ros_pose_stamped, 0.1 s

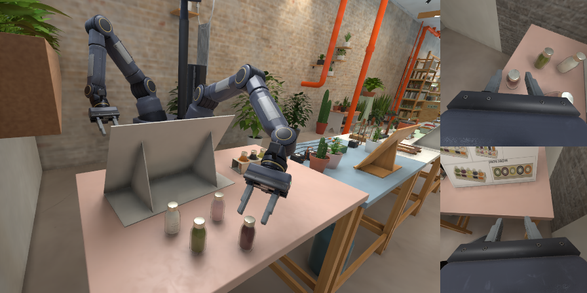R 425 -68 129, 32 69 -64, 91 -42 0, 46. L 632 601 94, 76 -14 -64, -18 -98 0, 50. Base. Camera 1058 657 403, -89 -32 -33, -37 93 9
right_pose: {position: {x: 0.4250, y: -0.0682, z: 0.1294}, orientation: {x: -0.764, y: -0.487, z: -0.356, w: 0.227}}
right_gripper: {position: 0.0464}
left_pose: {position: {x: 0.6322, y: 0.6013, z: 0.0943}, orientation: {x: 0.901, y: -0.081, z: 0.425, w: 0.039}}
left_gripper: {position: 0.0497}
base: {forward: 0.0000, left: 0.0000, turn_left: 0.000}

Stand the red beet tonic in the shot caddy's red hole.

right_pose: {position: {x: 0.4250, y: -0.0682, z: 0.1293}, orientation: {x: -0.764, y: -0.487, z: -0.356, w: 0.227}}
left_pose: {position: {x: 0.6434, y: 0.5982, z: 0.0857}, orientation: {x: 0.900, y: -0.081, z: 0.426, w: 0.038}}
